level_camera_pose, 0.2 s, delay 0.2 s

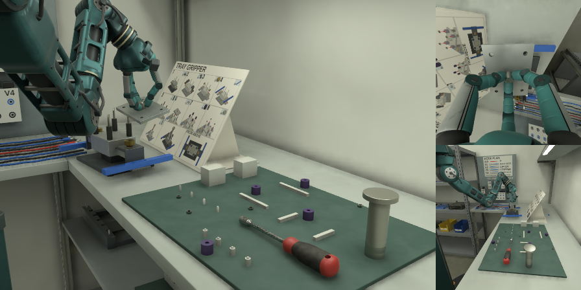R -192 170 1055, 5 96 26, -98 10 -15, 9, tips 0 -13 151, 13 8 152, -9 5 151. Base. Camera 361, 0 26 97, 100 0 0
R452543514505596526402510485009t500500500i500500500m500500500 B500500500

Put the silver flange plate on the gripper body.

R440542526501599512401503483032t501529479i462476465m534483470
